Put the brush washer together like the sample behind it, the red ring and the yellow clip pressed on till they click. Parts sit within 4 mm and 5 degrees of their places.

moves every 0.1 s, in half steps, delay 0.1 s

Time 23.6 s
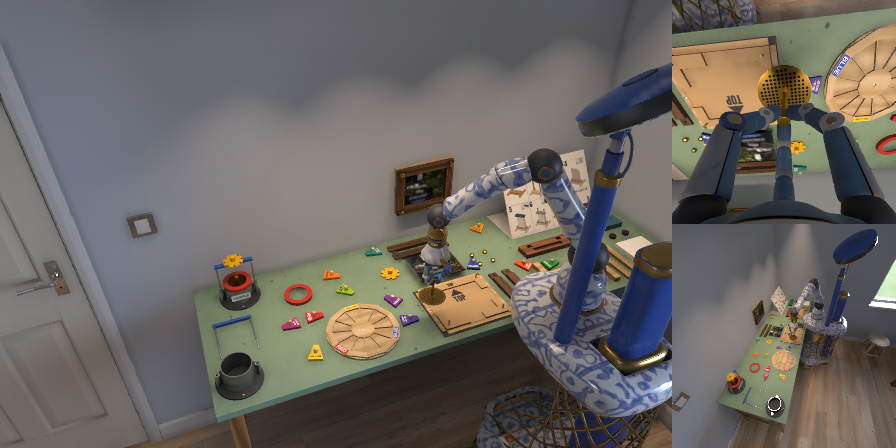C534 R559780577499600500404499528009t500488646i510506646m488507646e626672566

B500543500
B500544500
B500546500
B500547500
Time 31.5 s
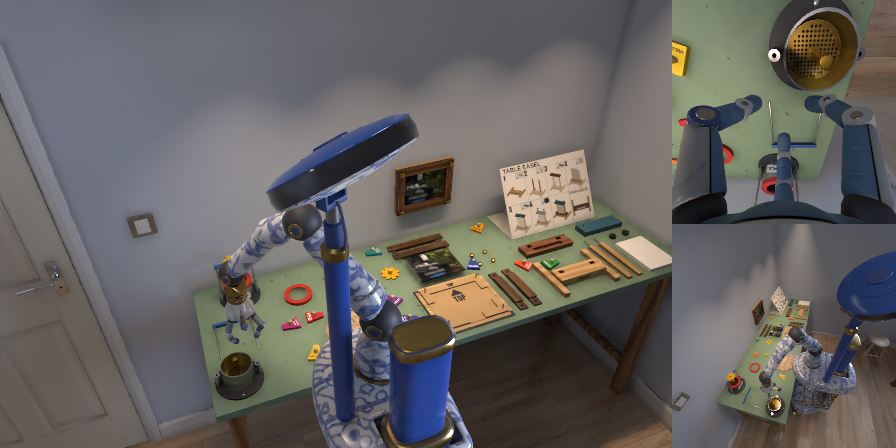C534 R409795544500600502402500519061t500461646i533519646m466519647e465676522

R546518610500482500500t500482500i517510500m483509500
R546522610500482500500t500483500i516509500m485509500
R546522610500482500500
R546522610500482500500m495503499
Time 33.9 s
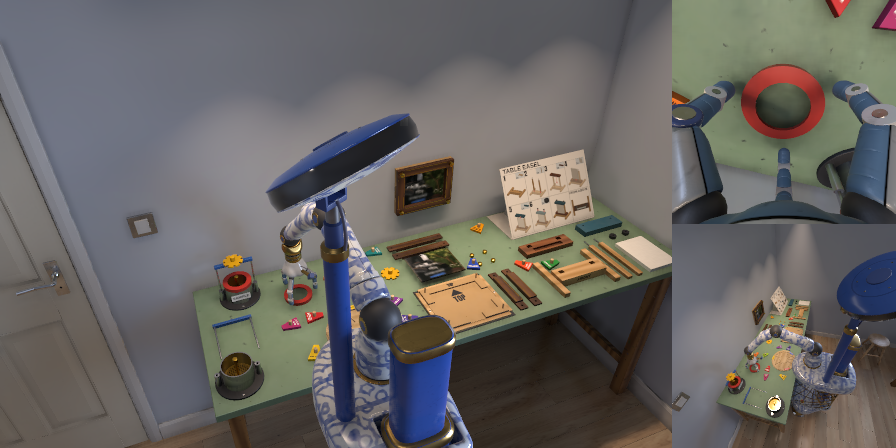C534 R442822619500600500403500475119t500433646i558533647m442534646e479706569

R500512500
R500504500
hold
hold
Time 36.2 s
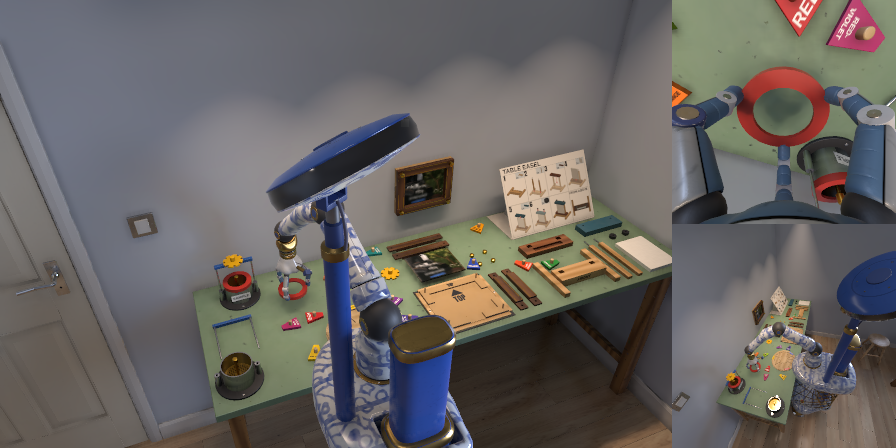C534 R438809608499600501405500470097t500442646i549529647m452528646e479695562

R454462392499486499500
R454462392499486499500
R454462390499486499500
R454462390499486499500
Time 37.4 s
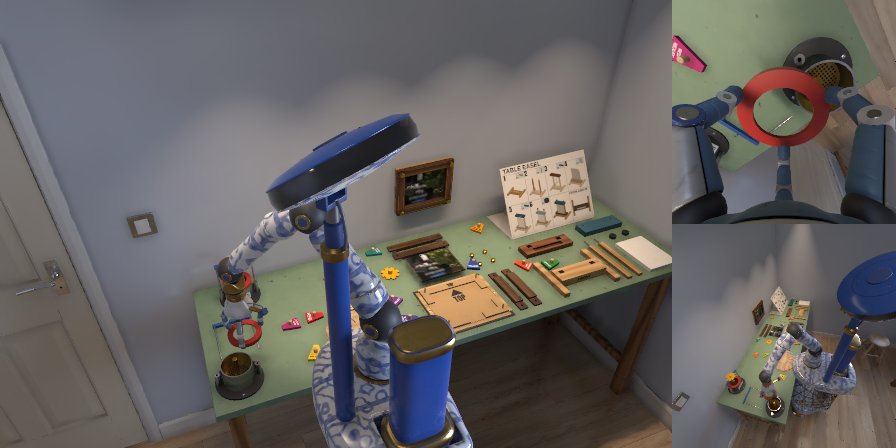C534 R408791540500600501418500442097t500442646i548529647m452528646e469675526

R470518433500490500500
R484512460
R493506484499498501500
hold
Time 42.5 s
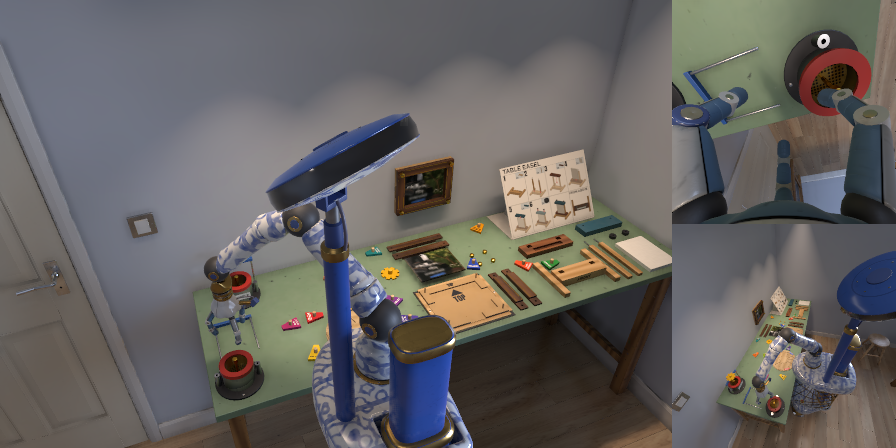C534 R396794546500600499456499410084t500447647i542525647m458524647e462683534

R481536600501446501500t500508500i490494500m511494500
R480540598501446501500t500511500i489494500m511494500
R481540597501446501500t500512500i489493500m511494500
R481538594501446501500t500512500i489493500m510495500
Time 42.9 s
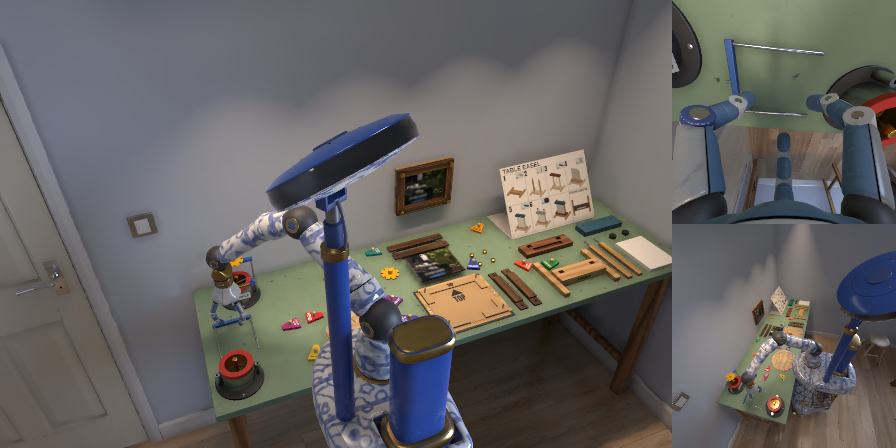C534 R392802568501600499496499400059t500457647i530518647m470517647e460696548

R482536589501450501500t500513500i495497500m505497500
R485530572501460501500t500510500m502499500
R490522551503472500500t500511496i485491494m515491494
R495510524503486500500t500503500i498499500m502499500
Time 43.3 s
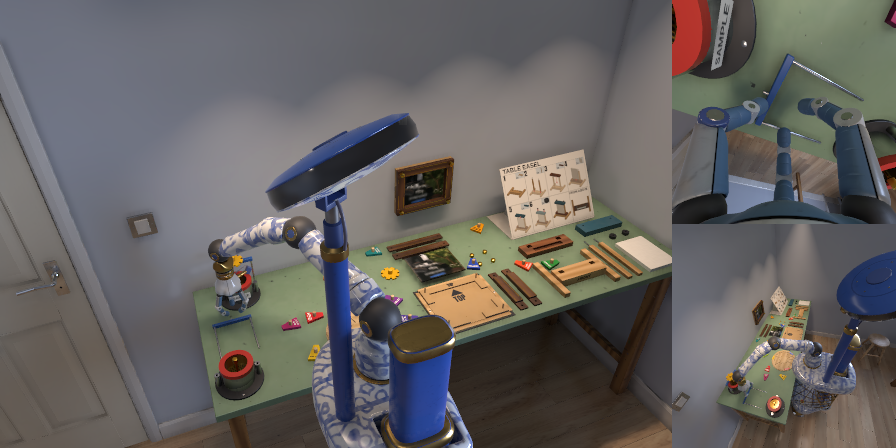C534 R389809586501600499530499405038t500472647i523513647m477513647e458711558

R497502506501496501500t500506498i493496497m507496497
Rt500515495i485492492m514492492
Rt500500501i504502502m496502502
Ri508505503
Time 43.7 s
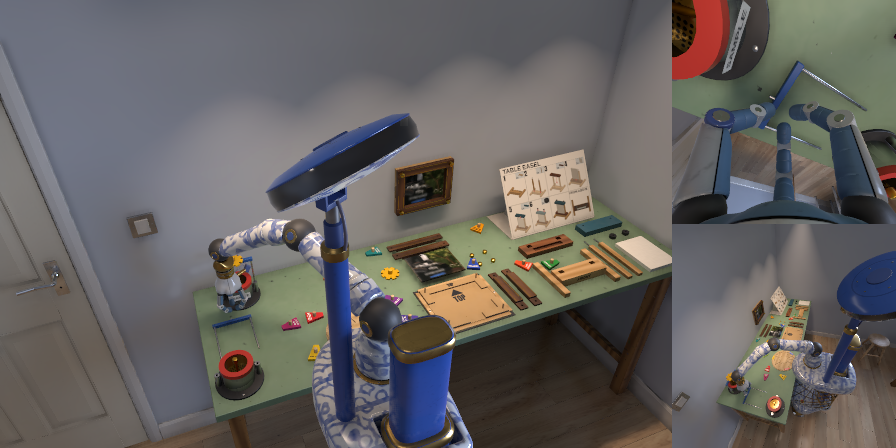C534 R389810587501600500534499406010t500484643i510506642m490506641e457714559

Ri512507505m488507505
R500510500
R501530499
R501544499501500501500
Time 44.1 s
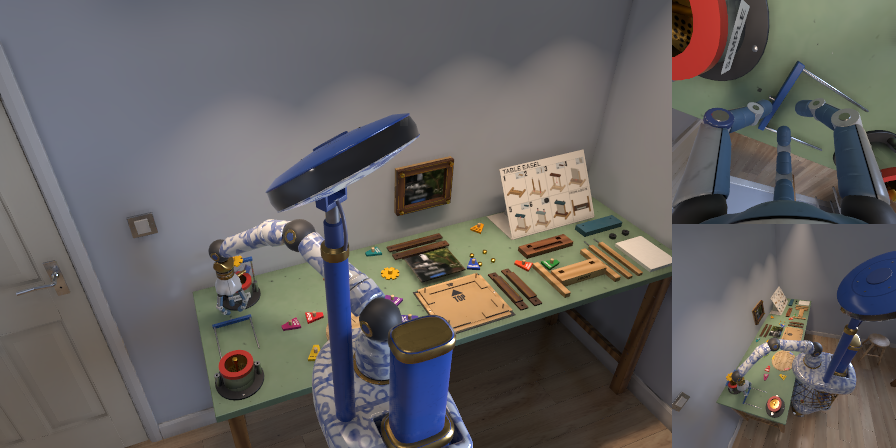C534 R389812587500600500533500406032t500476647i520512646m479512646e457715559

R501548499
R501542499
R500532500
R500526500
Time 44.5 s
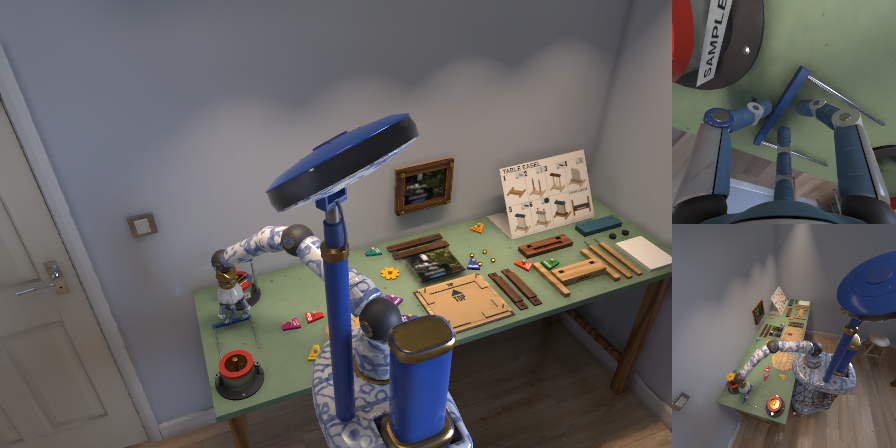C534 R389822587500600500533500406033t500476647i521512646m479512646e456720560

R500524500
R500518500
R500508500
hold
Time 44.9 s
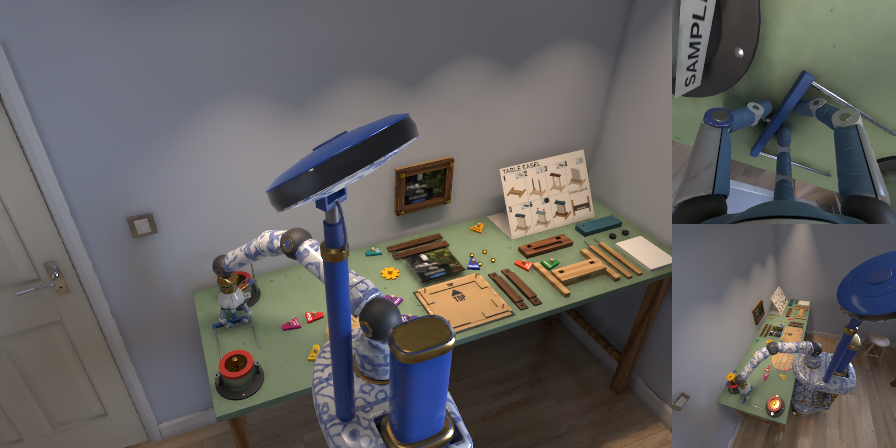C534 R389826587500600500533500406033t500476647i521512646m479512646e455723560

hold
Rt500505500i496498500m504498500
hold
Rt500506500i496497500
Rt500505500i496497500m504498500
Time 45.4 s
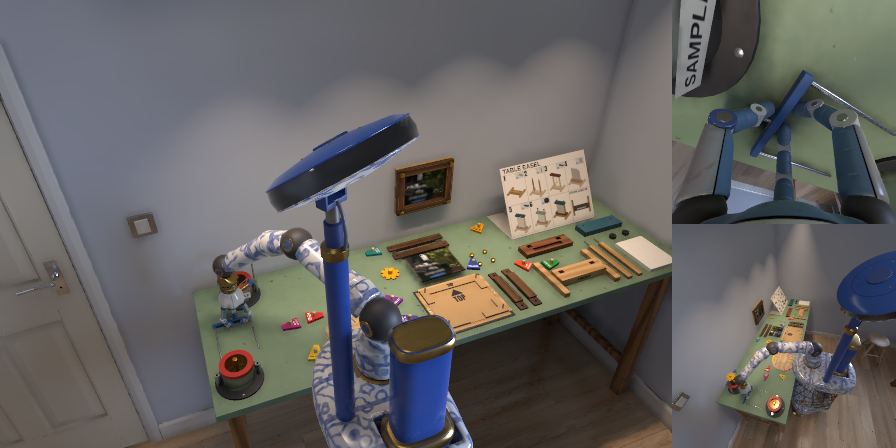C534 R389826587500600500533500406026t500480647i518511646m481511646e455723560

Rt500505500i496497500m504498500
Rt500505500i496498500m504498500
Rt500501500i495497500m504498500
Ri495497500m500499500
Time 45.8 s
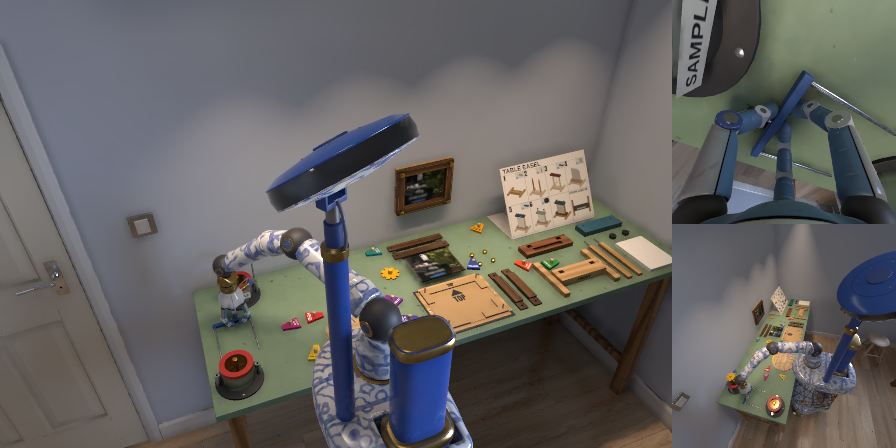C534 R389826587500600501533501406019t500484647i515509647m485509647e455723560

Rt500500499i495496499m499500500
Rt500503499i499498499m501499500
Rt500519491i481488487m520488488
R500502500t500532479i466479469m536479470
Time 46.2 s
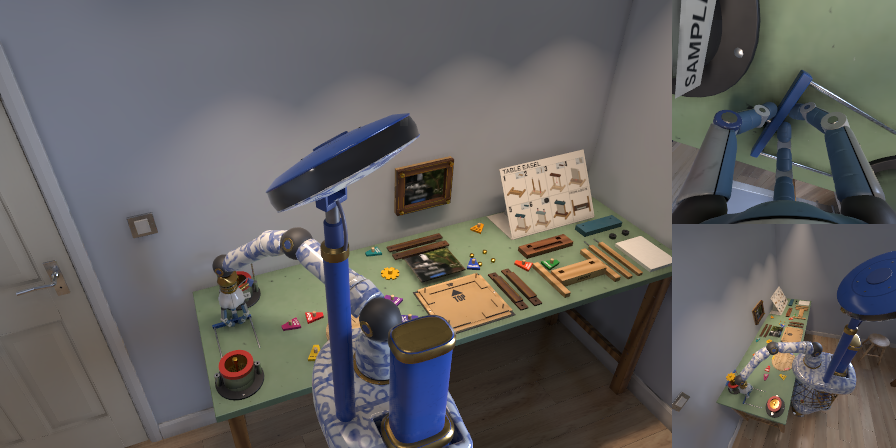C534 R389826587500600500533500406016t500483647i512508647m486509647e455723560

Rt500540468i459475453m540475455
Ri466475459m533476462
R500486500t500538470i465475457m534476459
R500460500
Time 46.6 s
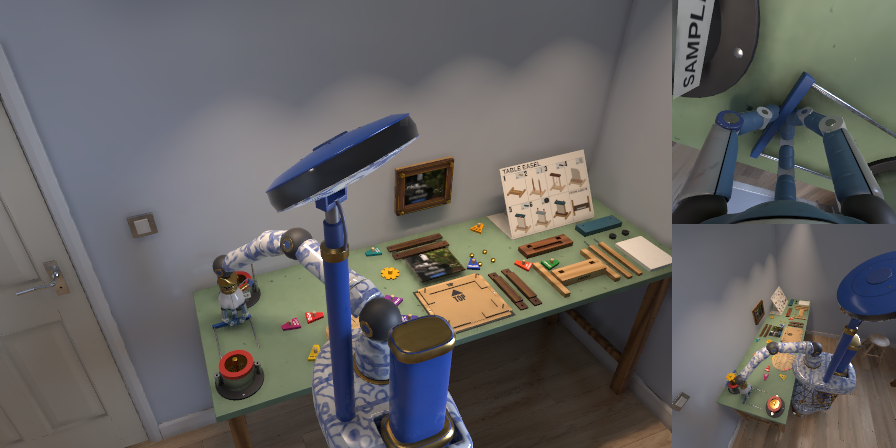C534 R389826587500600500533501406005t500486646i505507643m495508643e455723560

R504434493504502502500
R509418483513502505500
R514410468524500508500
R522404447536498512500
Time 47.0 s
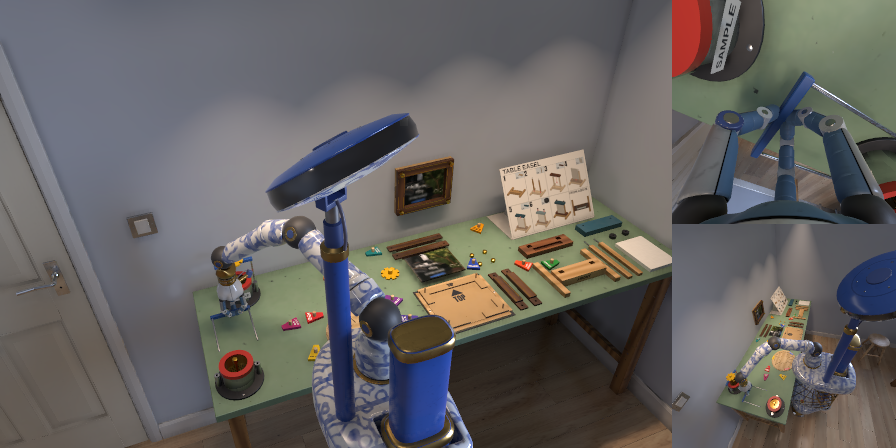C534 R390811585497600508532508406005t500486646i505508643m495508643e458711557

R528402436546498517500
R529402432549500517500
R529404432549500517500
R529408432549500517500
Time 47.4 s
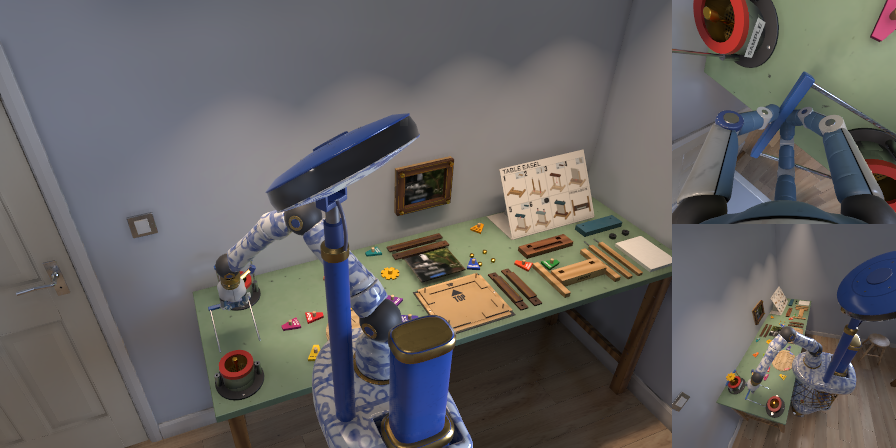C534 R395790572485590541530543415005t500486646i505508643m495508643e464682534

R529416429550502516500
R529428429550502516500
R528444430550500516500
R528458427552500517500
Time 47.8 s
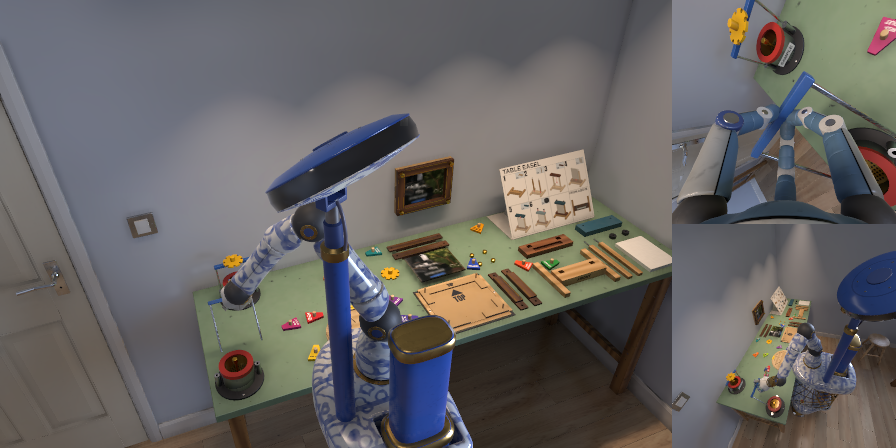C534 R402772557474567570522574437005t500486646i505508643m495508643e472670510

R527474423550500519500
R528486422550500519500e450532435
R529494423552502517500
R528496424549502517500
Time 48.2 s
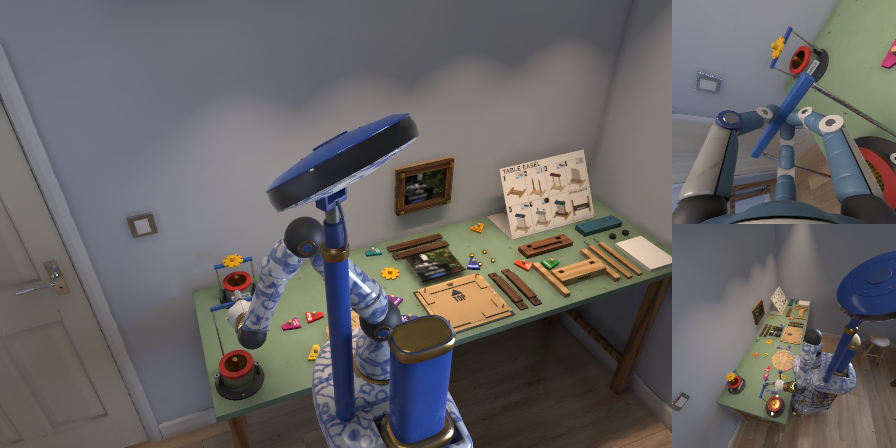C534 R408766542467533589511594469005t500486646i505508643m495508643e467672497

R523498434541500514500
R519500450534500510500
R512500469522500506500
hold
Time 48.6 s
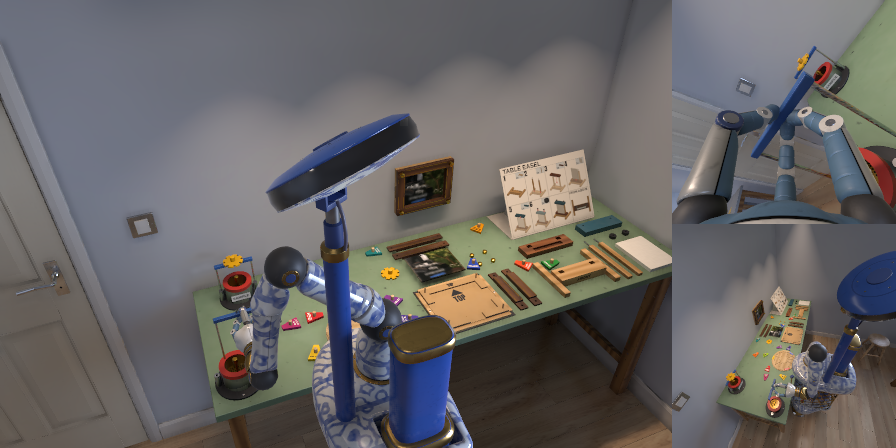C534 R413764529465504594502600496005t500486646i505508643m495508643e456682483

R501500499
hold
hold
R486512491500504500500
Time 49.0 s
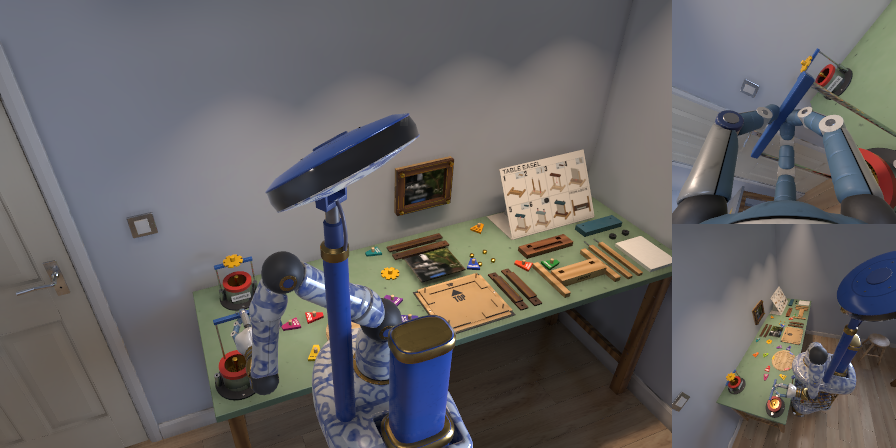C534 R413764528465502594501600498005t500486646i505508643m495508643e454684482

R472522482500504503500
R468528481500504503500
R474530484
R486534491499502501500
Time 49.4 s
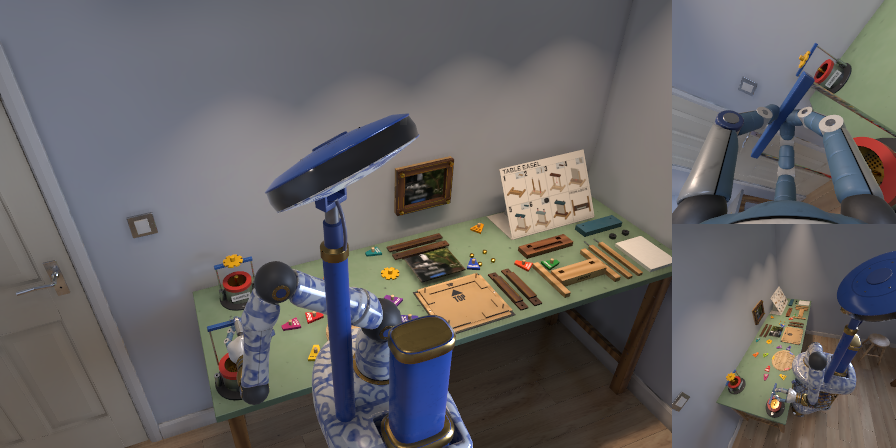C534 R408769525468501595500600498005t500486646i505508643m495508643e450690479

R497532497497500503500
R500520500
hold
hold
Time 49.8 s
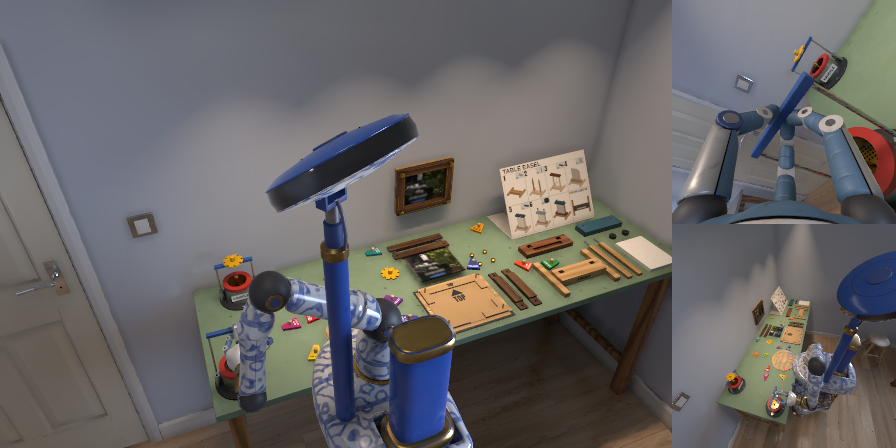C534 R406775524468502595499600497005t500486646i505508643m495508643e446695478

R501498501
hold
hold
R500504500501498501500
R499508499
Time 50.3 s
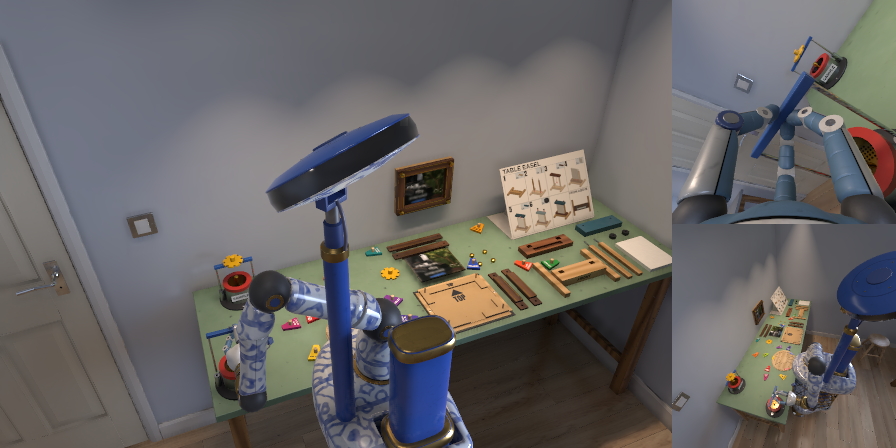C534 R407775524468502595499600497005t500486646i505508643m495508643e446695478

R499510499
R500512500
R501512501
R500512500501500499500
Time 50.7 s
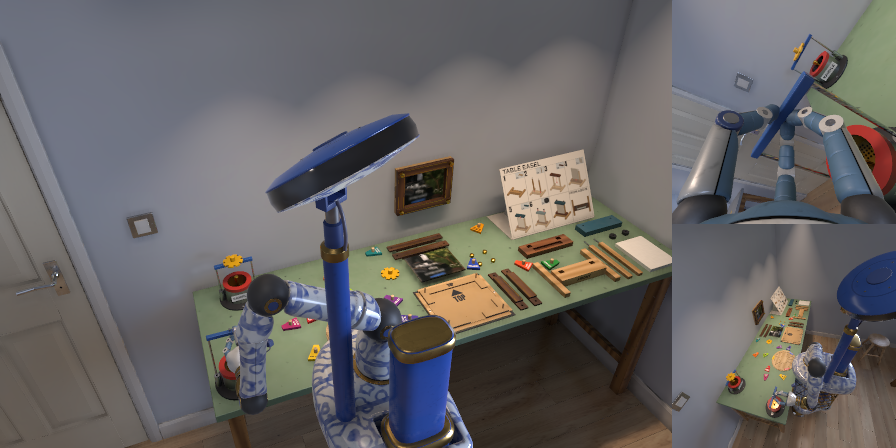C534 R406777524467501595498600498005t500486646i505508643m495508643e444697477

R496510498503500497500
R494510497502500496500
hold
hold
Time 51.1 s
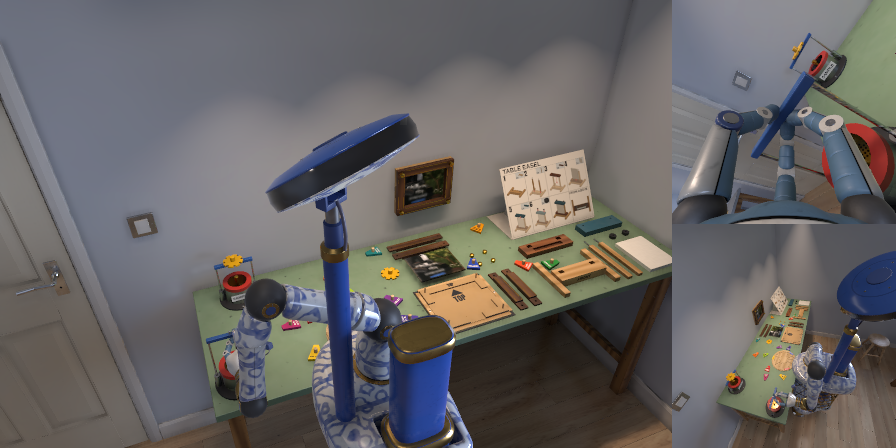C534 R406780524468501595500600499005t500486646i505508643m495508643e443700477

hold
R500516500
R500534500
R500538500
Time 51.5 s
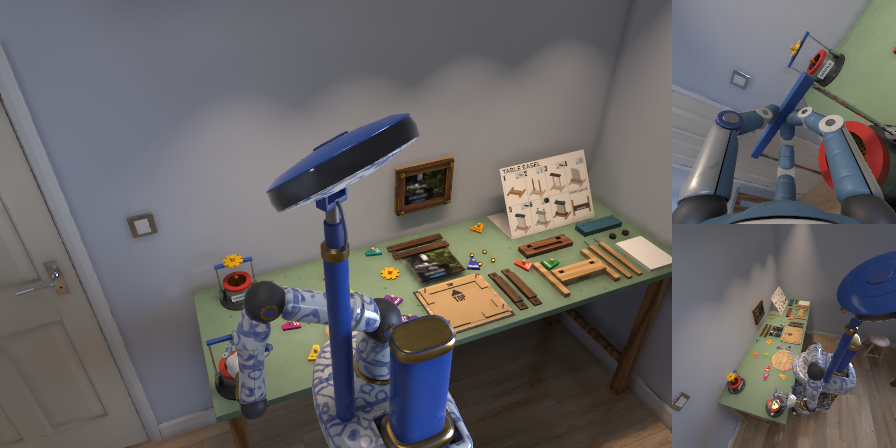C534 R405783524468501595500600499005t500486646i505508643m495508643e442701476

R500534500
R500526500
R500516500
R500508500
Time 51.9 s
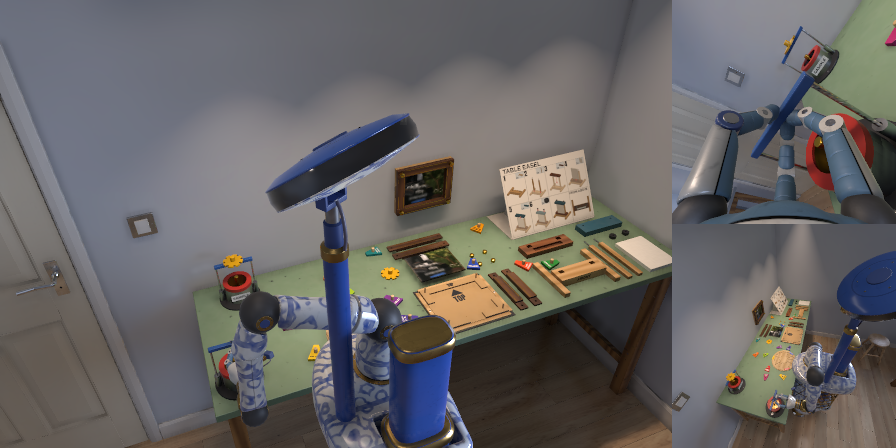C534 R405789524468501595500600499005t500486646i505508643m495508643e439708475

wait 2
Rt500521488i479485482m520485483
Rt500501500i499500500m501500500
Rt500499500i501500500m499500500
Rt500499500i501501500m499501500
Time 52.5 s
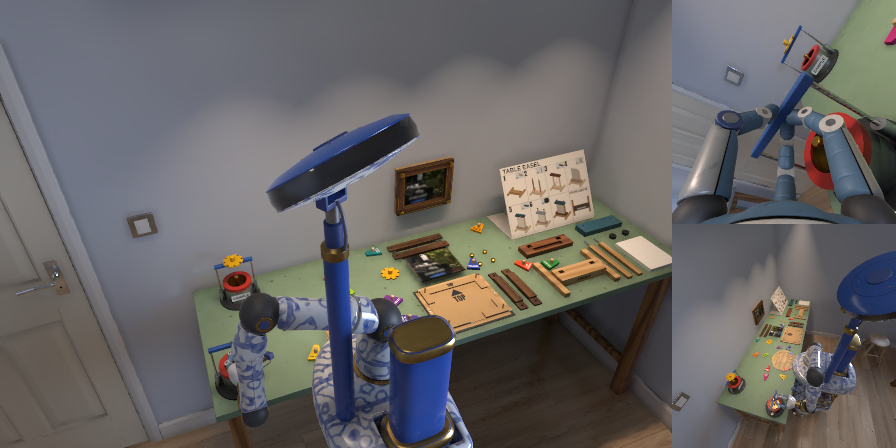C534 R405790524468501595500600499007t500485646i505508644m495508643e438709475

Rt500499499i501501499m499501499
Rt500499499i501501499m499501499
Rt500495499i508503501m493502501
Rt500493500i510502502m491502502
Rt500495500i509502502m491502502
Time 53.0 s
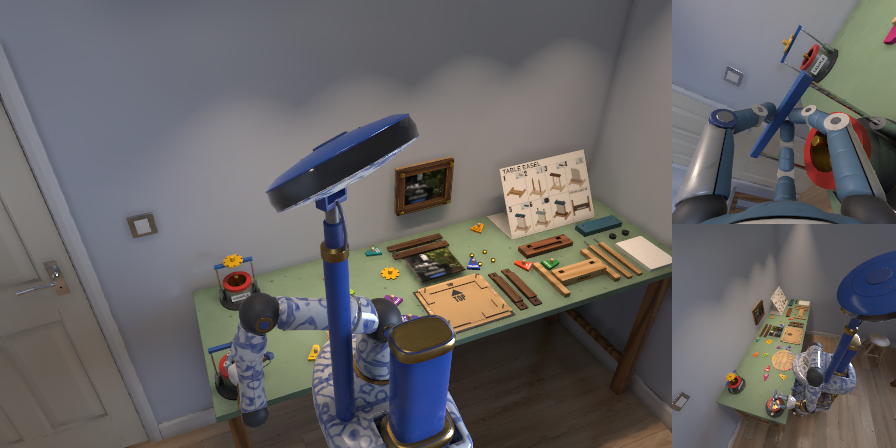C534 R405790524467501595500600499017t500480646i511510644m490510644e438709475

Rt500499501i506501502m493501502
R506498489
R514494468
R524474464493506501500i501500500
